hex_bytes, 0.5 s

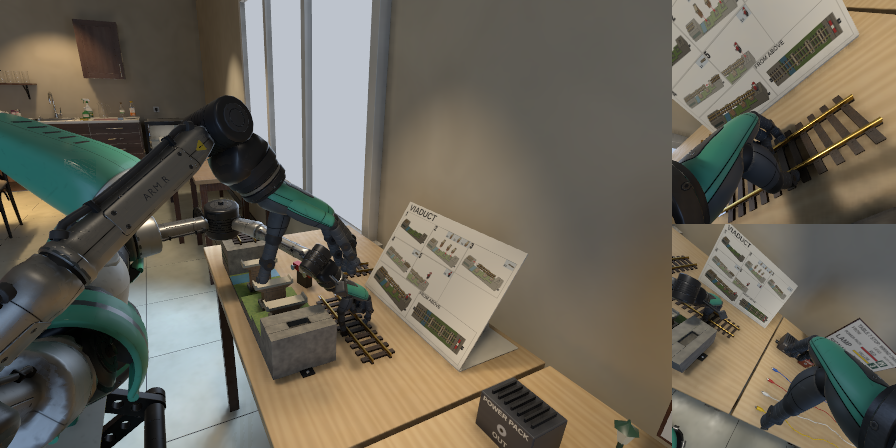R -40 238 466, 0 100 0, 90 0 43, 96, tips 15 -12 123, 21 106 124, 4 106 125, -13 107 122, -28 104 102. L 60 577 817, 0 100 0, -90 0 -43, 31, tips 15 -15 124, 15 -77 125, 6 -44 67, -10 -40 60, -21 -40 54. Base. Camera 594, 1 35 94, 100 -2 0

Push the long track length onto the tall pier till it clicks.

8008008008008008000008008008008008008008008008008008008008008008007E980D5EE800800800D538008008008008008008007F97CF7F57EB7DE7FA7F17E4800800800
